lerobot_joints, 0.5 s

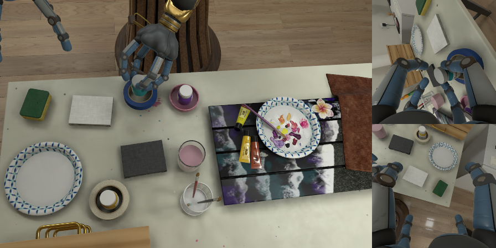R joints 52 -6 -12 141 22 -108 87, 480 -441 245, 56 2 -83, -36 -90 -26, 195, tips 0 -110 179, 109 0 179, 0 109 179, -109 0 179. L joints -12 -9 -27 112 2 -49 38, 540 -178 114, 60 -55 -58, -78 -25 -58, 50, tips 0 37 178, 33 0 176, 0 -33 176, -38 -2 178. Torso joints 447. Camera 1009 -162 922, -36 13 -92, 12 99 10
{"right_j1.pos": 52.4, "right_j2.pos": -5.8, "right_j3.pos": -11.5, "right_j4.pos": 141.1, "right_j5.pos": 22.5, "right_j6.pos": -108.2, "right_j7.pos": 87.1, "right_grip.pos": 100, "right_thumb_x.pos": 0.0, "right_thumb_y.pos": -109.6, "right_thumb_z.pos": 178.9, "right_index_x.pos": 109.4, "right_index_y.pos": 0.0, "right_index_z.pos": 179.0, "right_middle_x.pos": 0.0, "right_middle_y.pos": 109.4, "right_middle_z.pos": 179.0, "right_ring_x.pos": -109.4, "right_ring_y.pos": 0.0, "right_ring_z.pos": 179.0, "left_j1.pos": -11.8, "left_j2.pos": -9.0, "left_j3.pos": -26.7, "left_j4.pos": 112.1, "left_j5.pos": 1.7, "left_j6.pos": -49.4, "left_j7.pos": 38.2, "left_grip.pos": 26, "left_thumb_x.pos": 0.0, "left_thumb_y.pos": 36.7, "left_thumb_z.pos": 177.8, "left_index_x.pos": 32.6, "left_index_y.pos": 0.0, "left_index_z.pos": 176.2, "left_middle_x.pos": 0.0, "left_middle_y.pos": -33.0, "left_middle_z.pos": 176.1, "left_ring_x.pos": -38.0, "left_ring_y.pos": -1.9, "left_ring_z.pos": 177.8, "t1.pos": 447.1}

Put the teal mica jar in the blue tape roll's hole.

{"right_j1.pos": 52.4, "right_j2.pos": -5.8, "right_j3.pos": -11.5, "right_j4.pos": 141.2, "right_j5.pos": 22.4, "right_j6.pos": -108.1, "right_j7.pos": 87.1, "right_grip.pos": 100, "right_thumb_x.pos": 0.0, "right_thumb_y.pos": -109.6, "right_thumb_z.pos": 178.9, "right_index_x.pos": 109.4, "right_index_y.pos": 0.0, "right_index_z.pos": 179.0, "right_middle_x.pos": 0.0, "right_middle_y.pos": 109.4, "right_middle_z.pos": 179.0, "right_ring_x.pos": -109.4, "right_ring_y.pos": 0.0, "right_ring_z.pos": 179.0, "left_j1.pos": -11.8, "left_j2.pos": -9.8, "left_j3.pos": -26.5, "left_j4.pos": 112.1, "left_j5.pos": 1.6, "left_j6.pos": -48.7, "left_j7.pos": 37.8, "left_grip.pos": 24, "left_thumb_x.pos": 0.0, "left_thumb_y.pos": 33.2, "left_thumb_z.pos": 176.4, "left_index_x.pos": 32.7, "left_index_y.pos": 0.0, "left_index_z.pos": 175.9, "left_middle_x.pos": 0.0, "left_middle_y.pos": -33.2, "left_middle_z.pos": 175.8, "left_ring_x.pos": -32.1, "left_ring_y.pos": 0.9, "left_ring_z.pos": 175.9, "t1.pos": 447.1}
